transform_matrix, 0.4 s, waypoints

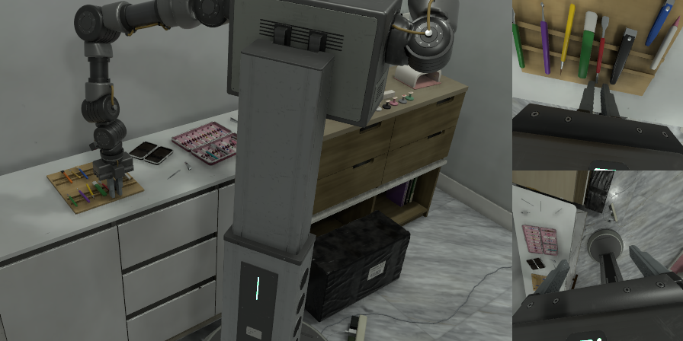R 456 14 1273, 0 0 -100, 0 -100 0, 110. L -30 551 799, 0 0 -100, 88 -48 0, 13. Base. Camera -1187 -377 1828, 78 31 -54, 41 -91 6
right matrix: 1.000 0.000 0.000 0.456 0.000 -1.000 0.000 0.014 0.000 0.000 -1.000 1.273; gripper: 0.110
left matrix: 0.481 0.877 -0.002 -0.030 0.877 -0.481 -0.003 0.551 -0.004 0.000 -1.000 0.799; gripper: 0.013
base: 0.000 0.000 0.000

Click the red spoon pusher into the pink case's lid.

right matrix: 1.000 0.000 -0.001 0.456 0.000 -1.000 -0.001 0.014 -0.001 0.001 -1.000 1.273
left matrix: 0.481 0.877 -0.002 -0.030 0.877 -0.481 -0.004 0.553 -0.004 0.000 -1.000 0.808
